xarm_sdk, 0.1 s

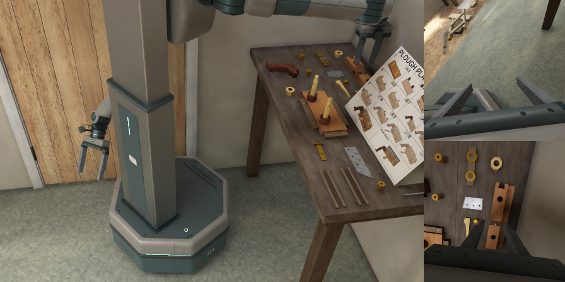R 722 -413 890, -1 0 -100, 82 -57 -1, 55. L -256 251 392, -56 -31 -77, -17 95 -26, 128. Base. Camera -848 -1064 1845, 53 51 -67, 71 -70 3
right.set_servo_cartesian([721.7, -412.7, 890.4, -179.4, 0.4, 55.0])
right.set_gripper_position(368)
left.set_servo_cartesian([-255.9, 251.4, 391.8, -161.5, -35.6, 179.1])
left.set_gripper_position(850)
base.move(0.0, 0.0, 0.0)

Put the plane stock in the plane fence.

right.set_servo_cartesian([726.5, -411.7, 882.8, -180.0, 0.0, 53.8])
left.set_servo_cartesian([-255.9, 251.3, 391.9, -161.5, -35.6, 179.2])
base.move(0.0, 0.1, 0.0)
